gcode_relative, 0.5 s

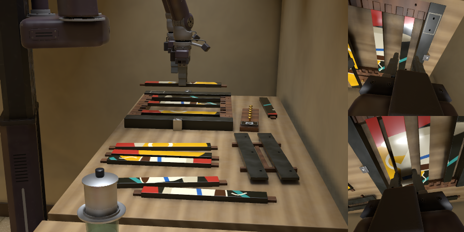R 436 100 136, 0 0 -100, 34 94 0, 34. L 454 292 151, 0 0 -100, 36 93 0, 41. Base. Camera 8 -1497 456, 23 94 -26, 97 -24 0

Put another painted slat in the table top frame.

T1 G91 G1 X1.4 Y0.5 Z-67.2 A-0.6 B-2.3 C0.4 S23.5
